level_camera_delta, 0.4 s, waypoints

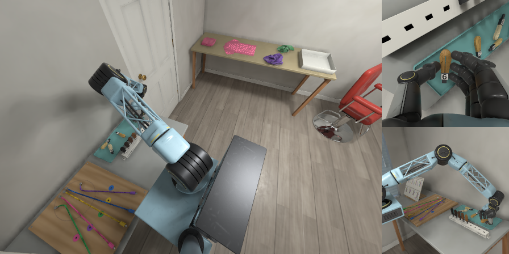R -478 923 732, -31 88 -37, -70 -47 -54, 20, tips 0 -23 175, 30 21 178, 0 21 178, -30 20 178. Base. Camera 968, 0 82 57, 100 0 0

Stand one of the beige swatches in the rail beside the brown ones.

R520486478464537517486t500505499i500498500m500498499r500499499 B500500500
